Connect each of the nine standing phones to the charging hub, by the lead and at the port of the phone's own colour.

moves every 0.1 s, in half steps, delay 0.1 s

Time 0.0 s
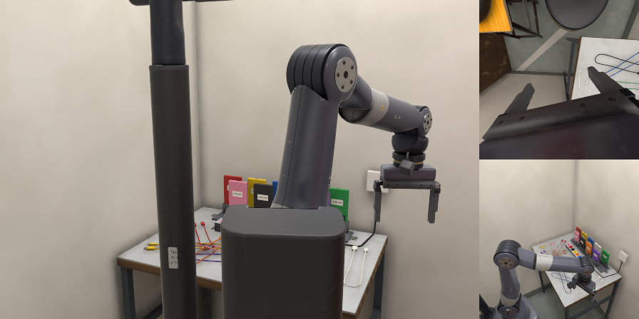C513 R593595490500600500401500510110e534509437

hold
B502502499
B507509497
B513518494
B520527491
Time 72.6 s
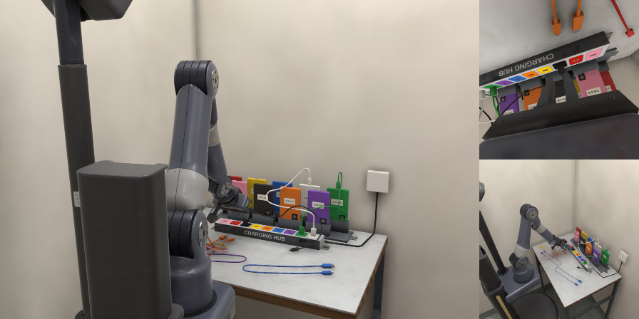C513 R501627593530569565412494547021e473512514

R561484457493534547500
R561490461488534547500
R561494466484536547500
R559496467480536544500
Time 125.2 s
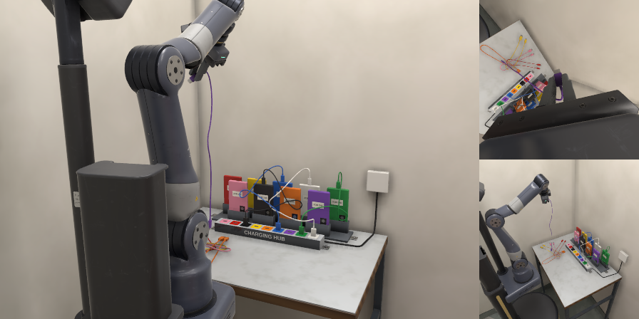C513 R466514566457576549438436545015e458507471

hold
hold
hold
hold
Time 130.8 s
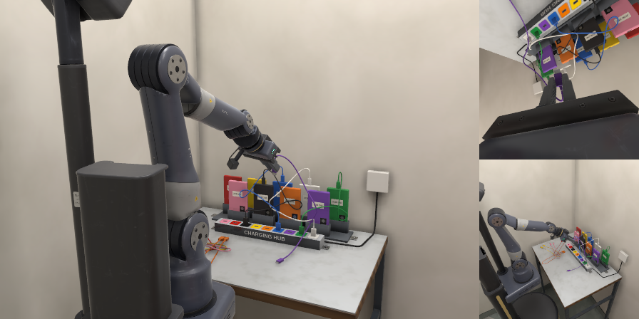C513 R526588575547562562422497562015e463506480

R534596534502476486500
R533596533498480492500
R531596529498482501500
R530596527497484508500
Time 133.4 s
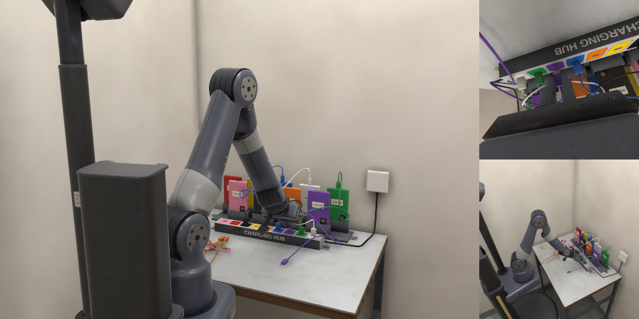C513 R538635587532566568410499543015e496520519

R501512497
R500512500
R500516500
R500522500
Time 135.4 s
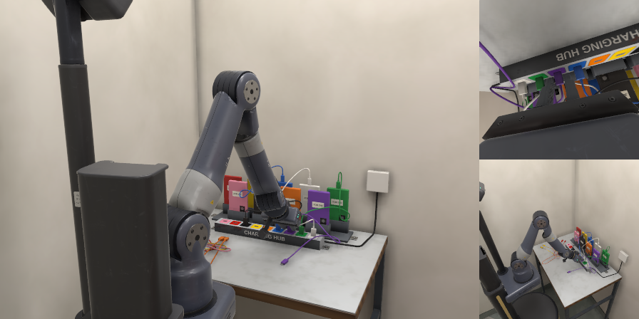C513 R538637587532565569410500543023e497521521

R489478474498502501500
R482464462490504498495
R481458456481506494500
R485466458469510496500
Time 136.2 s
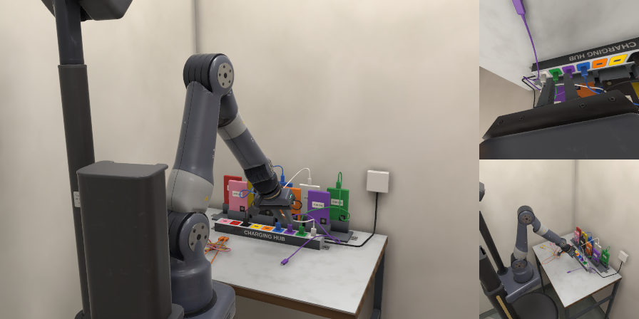C513 R535626571538587532416518551021e481511507

R507496469456518523500
R507498469458518527500
R508500469459518530500
R508500471463518533500
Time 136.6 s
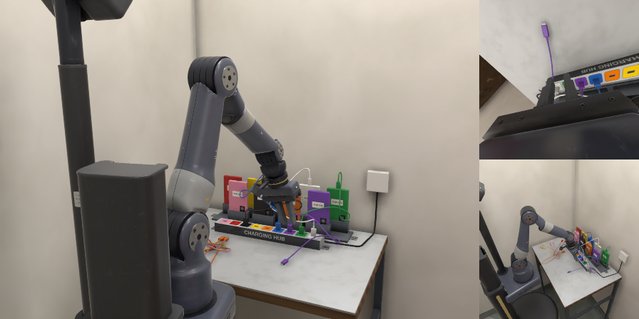C513 R536625564522598498419519556021e486514513

R506502472464518535500
R506506472466518538500
R506510472467516540500
R504514473469514541500
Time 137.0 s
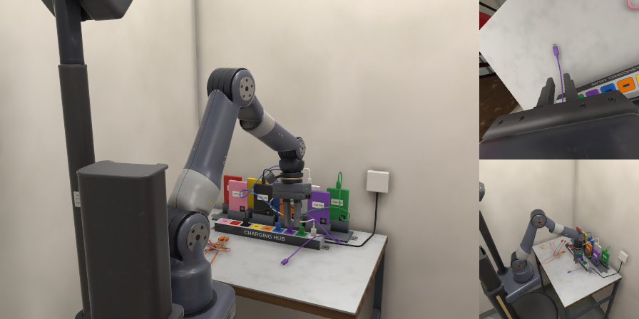C513 R538626559492596472423512562021e498522522

R500520478472512542500
R498528483474510541500
R496532488478508536500
R495530491485506524500
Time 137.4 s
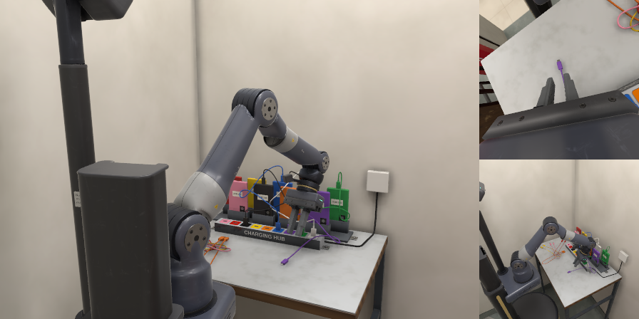C513 R538632555462582456426501567021e512536531

R494526492492502511500
R495516496496500505500
R498508496
R499502498
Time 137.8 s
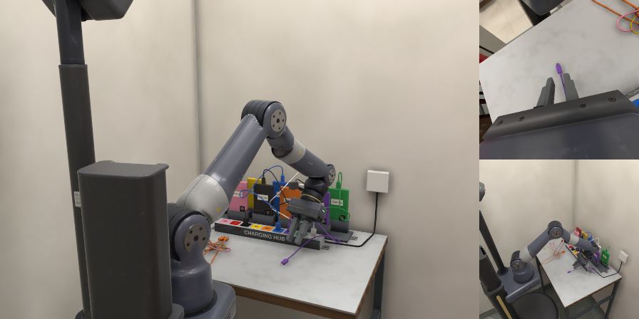C513 R537636555457577453426500568021e515541533

hold
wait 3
R491512491500496500500
R484526481498492501500
R479536477498492501500
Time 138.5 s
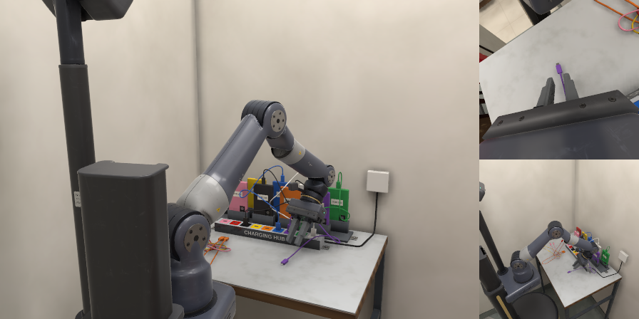C513 R536638553458577452425500566021e514541534

R477540474498494501500
R479534477
R484526481
R491514487
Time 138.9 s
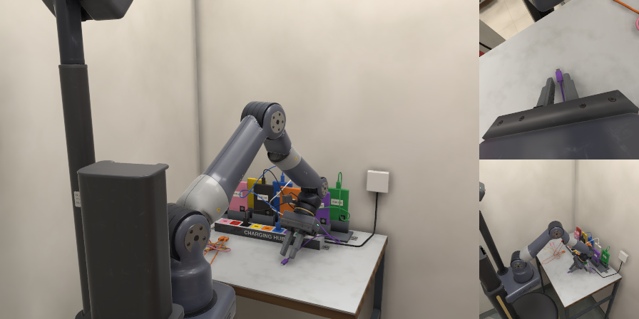C513 R531646549459576450423501563021e514542535

R496506493
R498502496
hold
hold
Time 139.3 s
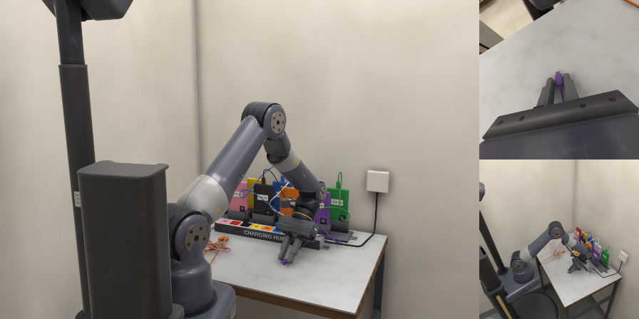C513 R530648547459576450423501563021e515542535

R500498500500500500479
hold
hold
hold
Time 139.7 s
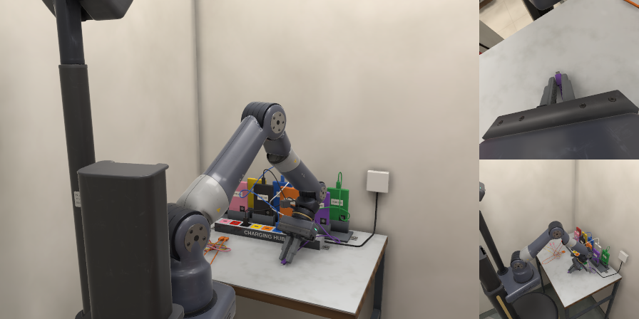C513 R531648547459576450423501563012e515542535

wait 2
R499478498504500498500
R500454500508500494500
R503428505520500487500
R508412511532500483500
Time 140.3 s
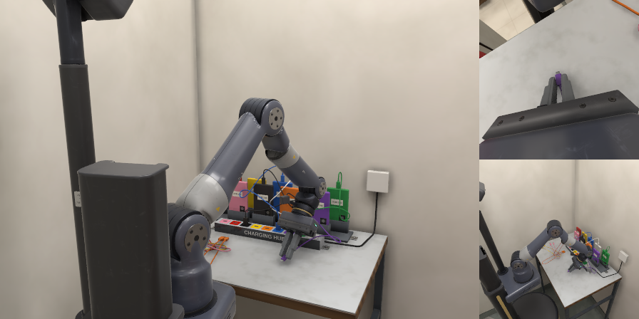C513 R531641548462580453423500563012e510534529

R518416527540500481500
R528432544546498480500
R536442556551496476500
R539450557550494474500
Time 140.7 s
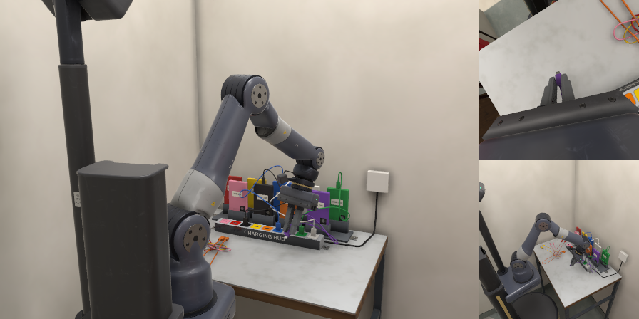C513 R536624555476595482421492561012e499520516

R539452558548494475500
R539452561547494473500
R541450562548492471500
R542448564547492469500
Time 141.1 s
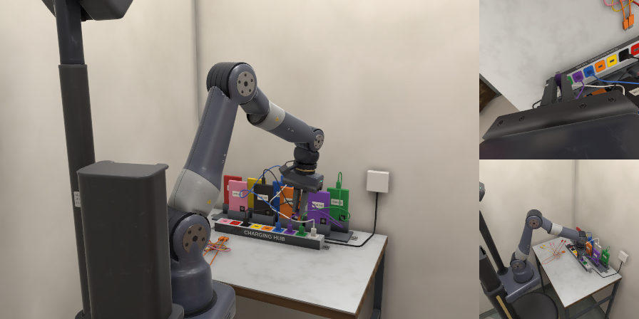C513 R544614569495598517416487553012e492515508

R545444569545494465500
R548442574541496463500
R550438578538496464500
R550444578534496466500
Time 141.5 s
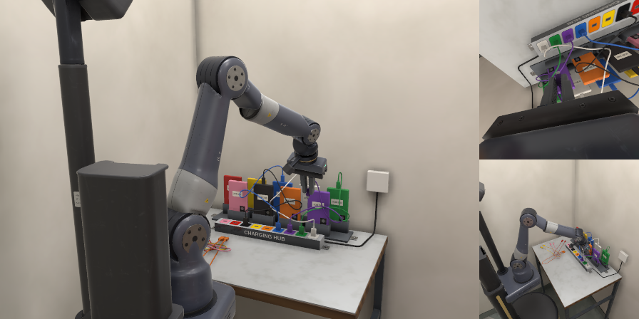C513 R554601584518586547411494546012e489513505

R542474568524498476500
R532510553511498487500
R518526531503498496500
R505528509498500501500
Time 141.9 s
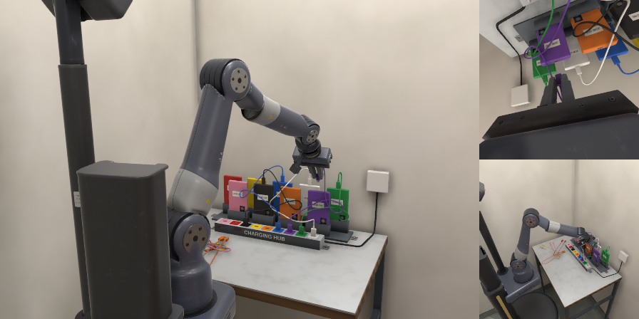C513 R563598598529575559410501543012e493516511

R499520498
R498512496498500501500
hold
hold
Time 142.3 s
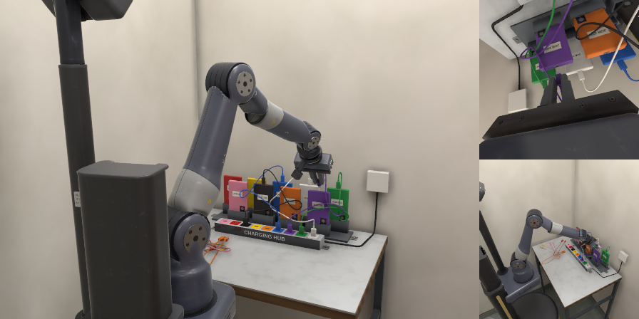C513 R563602598529576558410501543012e494516512

hold
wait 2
R500506500
R500512500501500502500
R499514498
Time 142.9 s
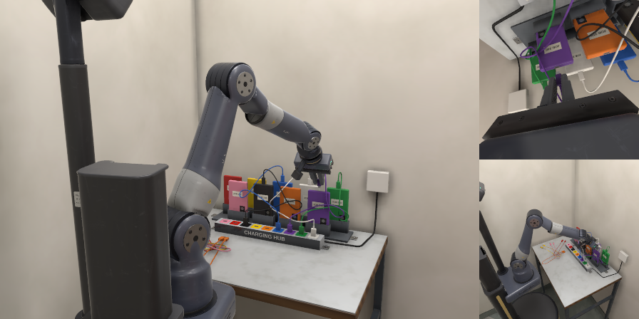C513 R563603598528576558410500543012e495517513

R499510498
R499510498
R499514498
R499518498
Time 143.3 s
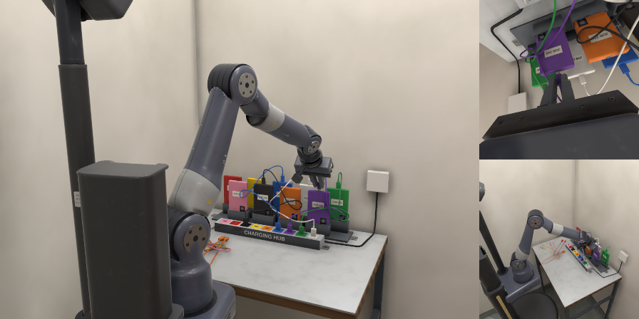C513 R563605598528576559410500543012e495517513

R499524498
R499530498
R499534498
hold
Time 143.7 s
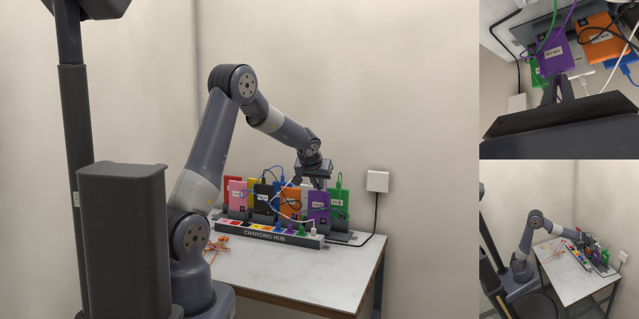C513 R563606598529574560410500543012e496518513

hold
R499518498
R499508498
R500502500
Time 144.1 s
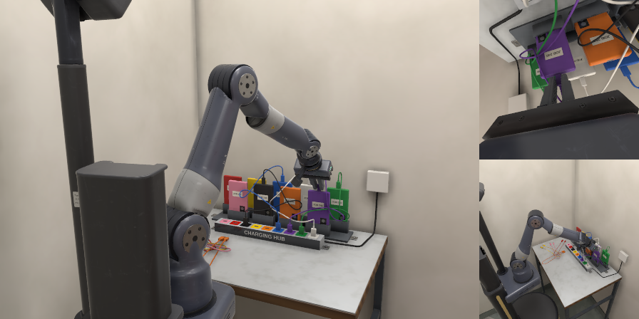C513 R563606598529575560410500543012e496518513

R500496500
hold
hold
R499496498
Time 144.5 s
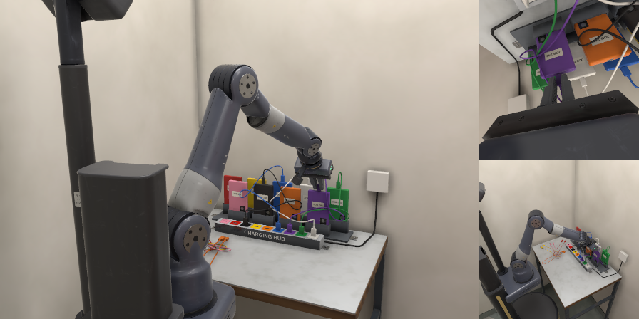C513 R563606598528576558410500543012e496518513

hold
R499496498500500500510
R499498498500500500508
hold
hold
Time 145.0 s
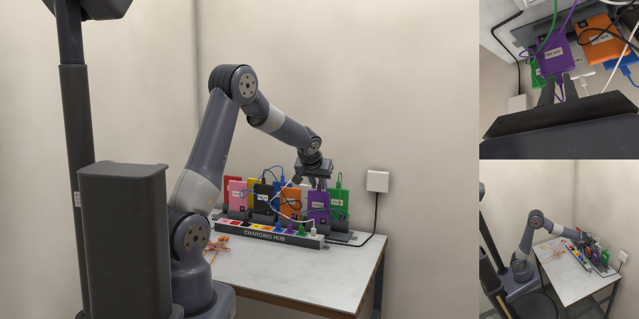C513 R563606598528576558410500543020e495517513

R498498496500500500503
R494486489
R491470478
R480454461503502496500
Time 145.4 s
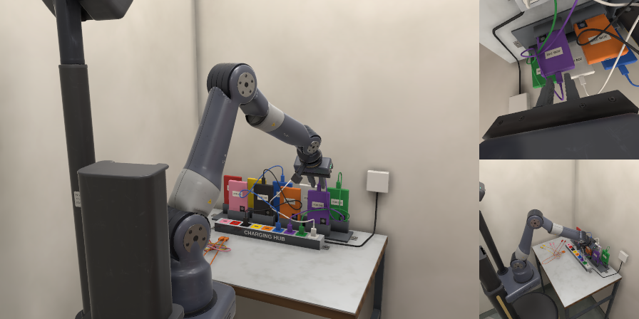C513 R562603596528576558410500543023e493516511

R470446448505506497500
R455458431508512507500
R442476420511520517500
R439492421516530526500
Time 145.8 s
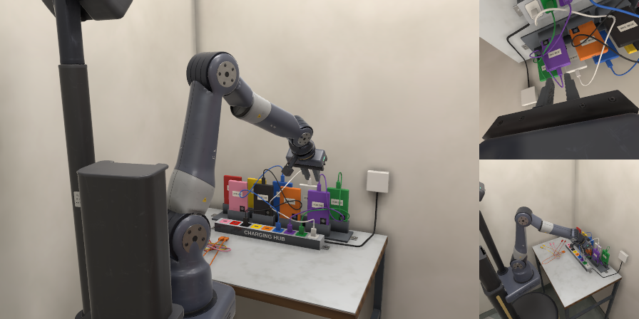C513 R553594582530574560414493551023e481509497

R438502433522536534500
R435512453523536540500
R428516470524536542500
R426520487523534544500
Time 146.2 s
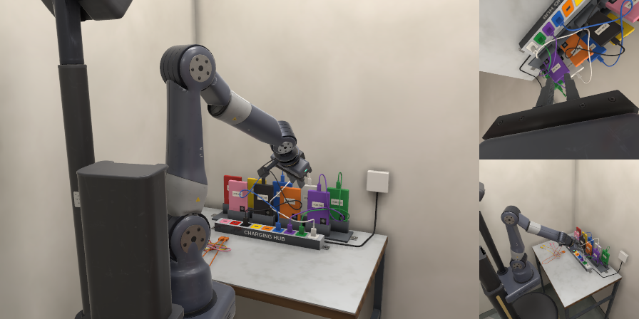C513 R538596570527571565438461568023e470507487

R428522501521530545500
R433522510521530545500
R433522515520530546500
R435522518518528547500
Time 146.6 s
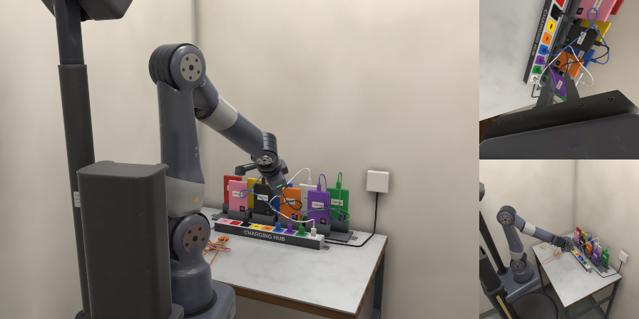C513 R522601572519568571473434570023e466506485

R437522522516528548500
R438522523515528551500
R437522526512528550500
R439522530510530549500
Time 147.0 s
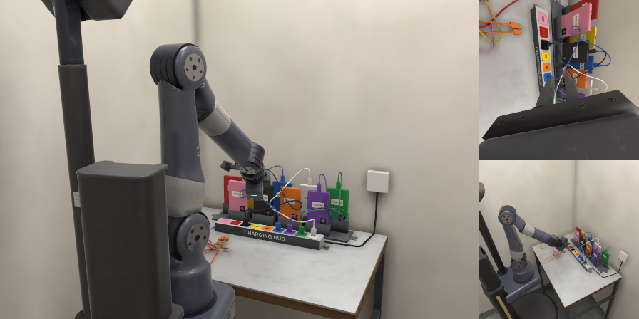C513 R509606577510565575515424563023e468507487

R439522530508530550500
R438522532506528551500
R438522532506528551500
R436524533504528550500
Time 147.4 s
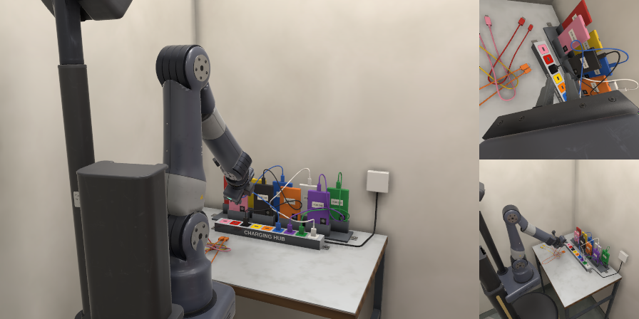C513 R495611584502563577556435552023e470507493

R433526535500528552500
R428526540497530551500
R425526542496528549500
R419530547496528549500
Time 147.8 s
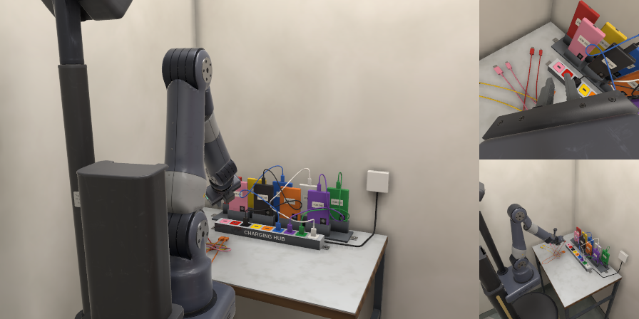C513 R479617593494564577586464536023e470509503

R417532552494526548500
R418534559493522542500
R425536564494518532500
R447550559494508519500
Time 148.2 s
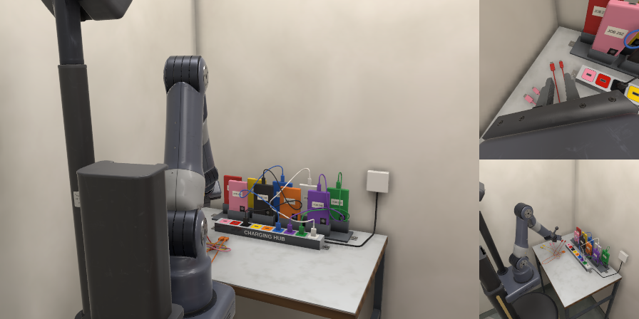C513 R461624606487565575598495521023e466514519

R471562549491500509500
R491554530493498504500
R498536513496498500500
R499518503
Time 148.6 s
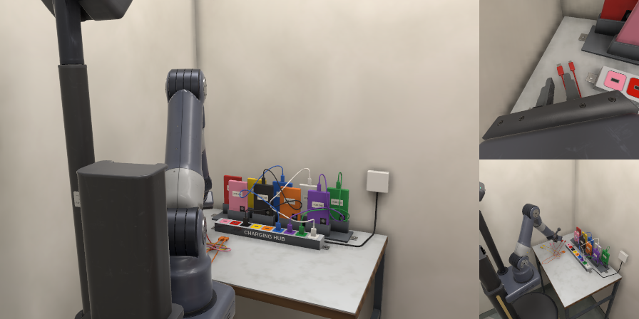C513 R457636614485568571598500521023e465521532

R500508500
R502502499500500500500
hold
hold
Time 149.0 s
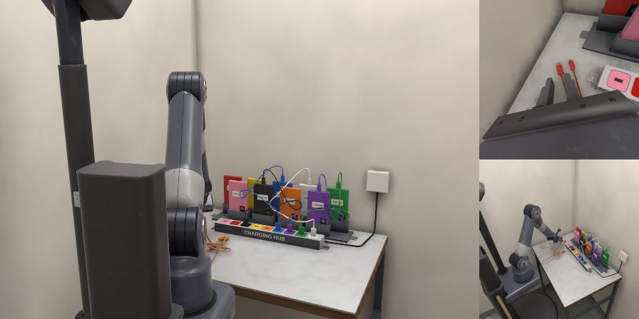C513 R457637614485569571598500521023e465522534

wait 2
R498510510500498500500
R497524524500496500500
R494534532500494500500
R493536535
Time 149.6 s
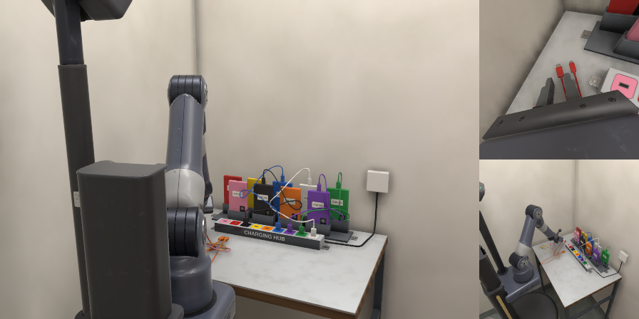C513 R456642619483569570597500524023e466526539

R495530530500498500500
R496522522
R498514513
R498506505
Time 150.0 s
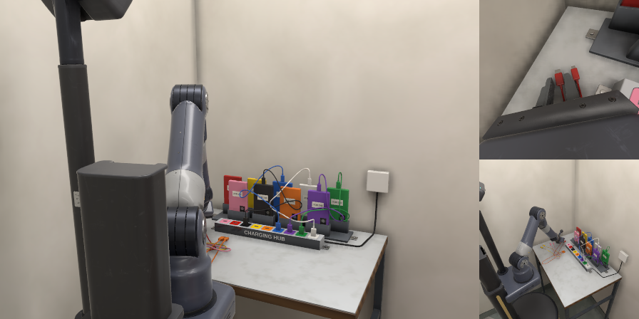C513 R455647624482569570597500525023e465531545

hold
R500500500500500500477
hold
hold
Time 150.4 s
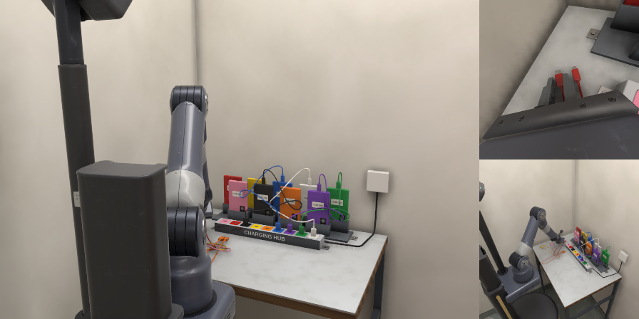C513 R455647624482569570597500525015e465531546

hold
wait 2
R503474496503500501500
R506446490506502499500
R513422468508500494500
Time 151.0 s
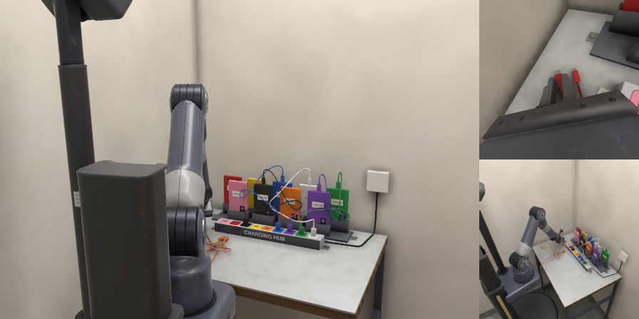C513 R455642624483568572597499524015e465528542

R518410448506498486500
R522406439501496477500
R523408436498494470500
R523414436498494465500
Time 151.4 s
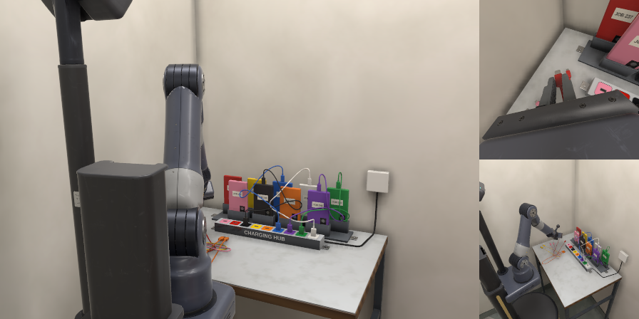C513 R459622611491568573595483527015e465514519

R524414438498494462500
R521416444497492463500
R520412447496490462500
R518412448495490460500
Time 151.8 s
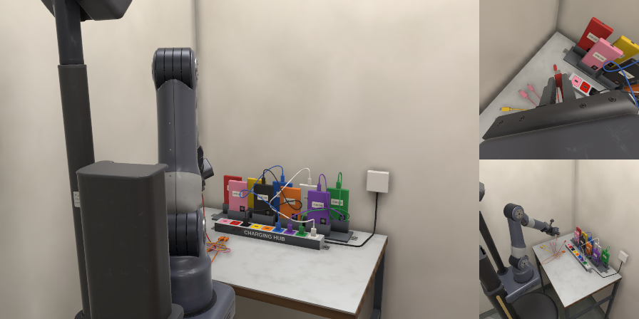C513 R464603599507570572585458533015e464507494

R518408452493490461500
R517406455491492462500
R516406458492492463500
R516404462490494464500
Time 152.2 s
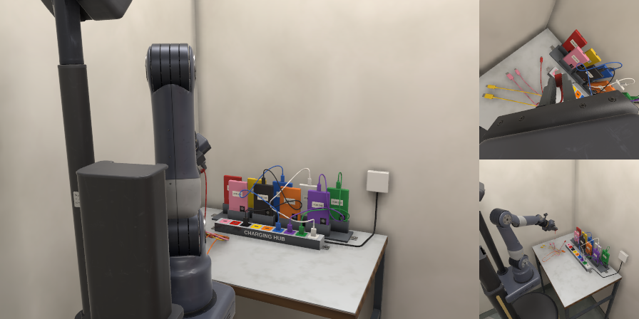C513 R467584588522569569567438541015e466507473

R515402465488494468500
R514402466487496471500
R515404468486496473500
R512404471486498478500
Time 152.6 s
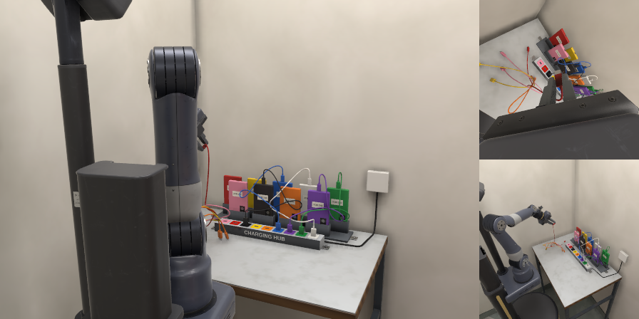C513 R471562580535569563550429550015e469509462

R509402475485498481500
R509400479487500484500
R510400484486500487500
R506402490490500489500
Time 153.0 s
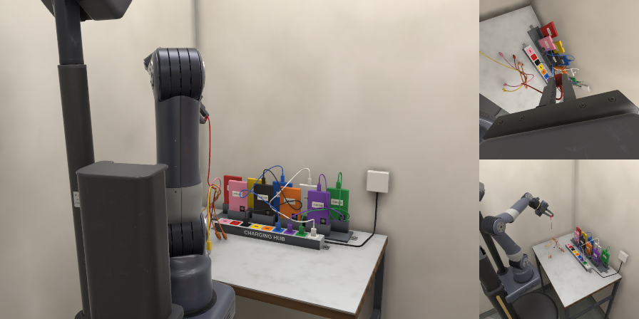C513 R472540575543570557540429558015e470509462

R503400494495502494500
R504404498496502497500
R503414501
R501438502502502499500
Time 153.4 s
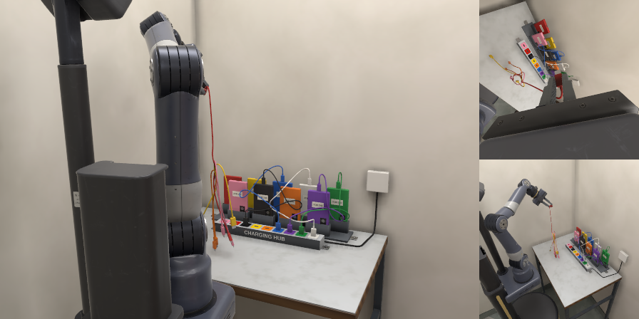C513 R473520574545571554539430560015e469508467

R502460499
R502480499
hold
hold
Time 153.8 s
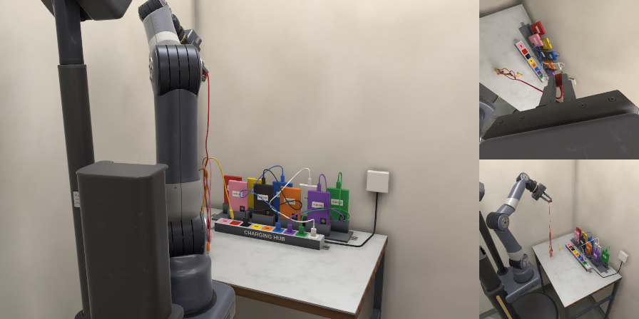C513 R473514574546570554539429559015e468507469

hold
hold
R503500501
hold
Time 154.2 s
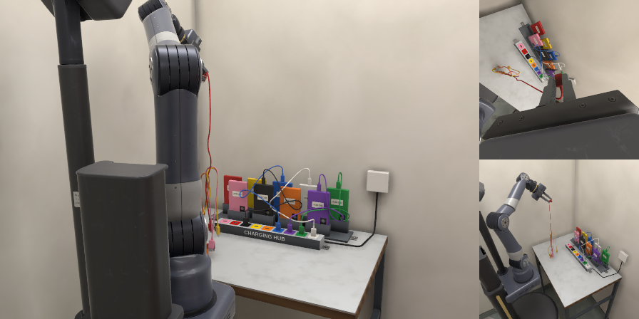C513 R473514574546570554539429559015e468507469

hold
hold
hold
hold
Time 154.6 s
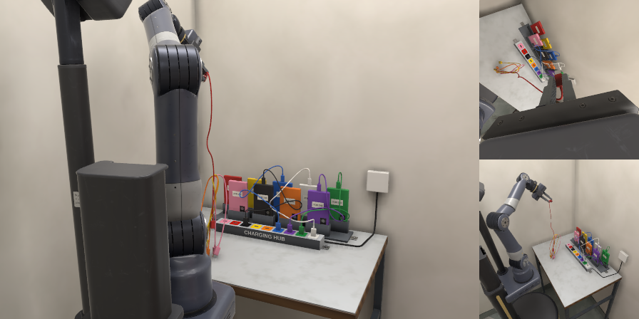C513 R473514574546570554539429559015e468507469

hold
hold
hold
hold
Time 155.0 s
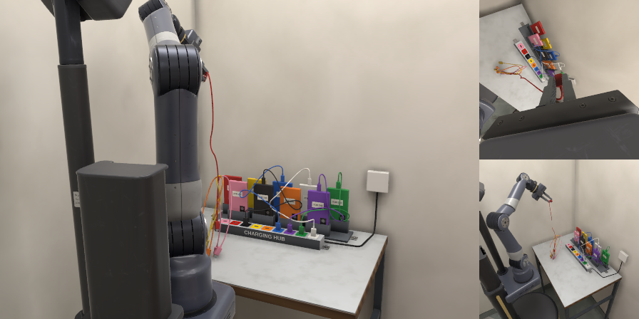C513 R473514574546570554539429559015e468507469

hold
hold
hold
hold
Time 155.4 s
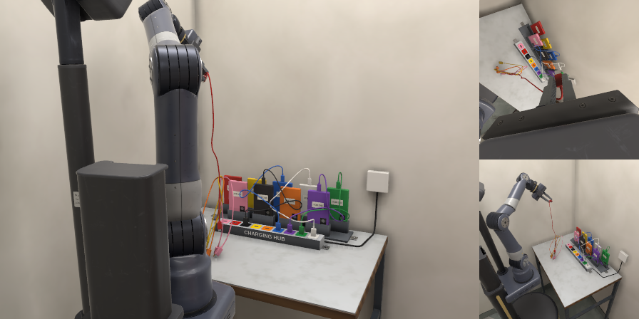C513 R473514574546570554539429559015e468507469

hold
hold
hold
R502482499505498502500
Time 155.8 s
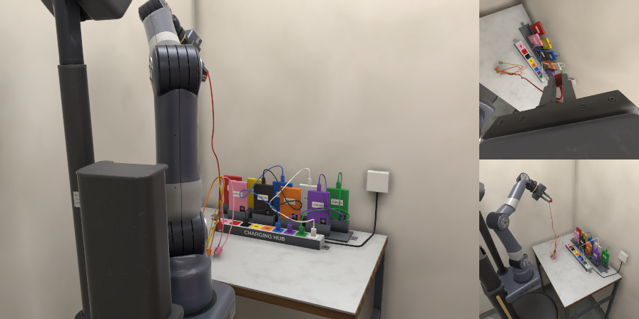C513 R473514574546570554539429559015e468507469

R502460499510496502500
R502438499515490499500
R503426501519486497500
R502436499517490498500
